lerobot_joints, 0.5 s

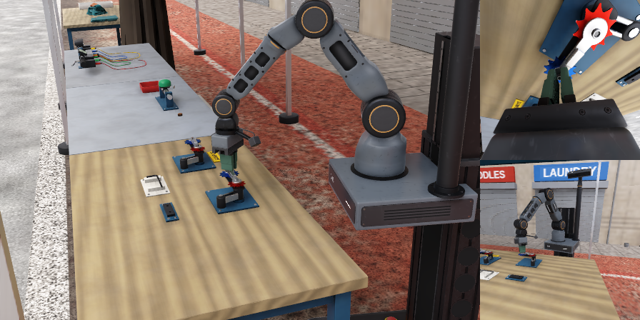R joints 14 29 110 0 40 -161, 478 -106 83, 0 0 -100, 55 83 0, 8. Torso joints 524. Base. Camera 547 1387 698, -6 -93 -37, -100 8 -4
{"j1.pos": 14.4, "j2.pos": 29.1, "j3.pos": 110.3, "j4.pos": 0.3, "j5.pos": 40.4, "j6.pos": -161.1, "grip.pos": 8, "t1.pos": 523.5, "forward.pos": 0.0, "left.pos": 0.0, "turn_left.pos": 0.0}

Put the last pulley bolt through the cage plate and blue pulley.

{"j1.pos": 14.4, "j2.pos": 29.2, "j3.pos": 110.2, "j4.pos": 0.0, "j5.pos": 40.3, "j6.pos": -99.9, "grip.pos": 0, "t1.pos": 523.6, "forward.pos": 0.0, "left.pos": 0.0, "turn_left.pos": 0.0}
